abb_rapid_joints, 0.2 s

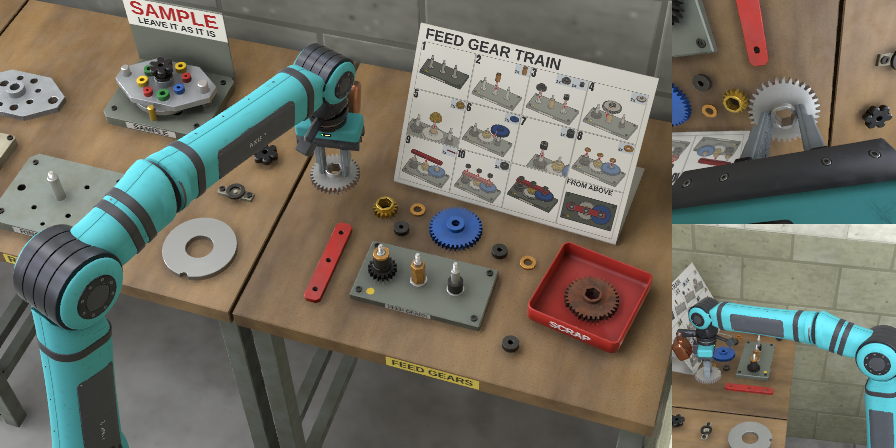R joints 18 7 92 0 81 -26, 696 -208 96, 0 0 -100, -14 99 0, 32. Camera -524 -809 1565, 57 29 -77, 36 -93 -8
MoveAbsJ [18.2,6.9,92.1,0.2,81.0,-26.1], vmax, fine, tool0;
g_MoveTo 31.7;

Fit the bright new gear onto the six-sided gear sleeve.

MoveAbsJ [22.1,5.7,89.7,0.2,84.7,-35.0], vmax, fine, tool0;
g_MoveTo 22.4;
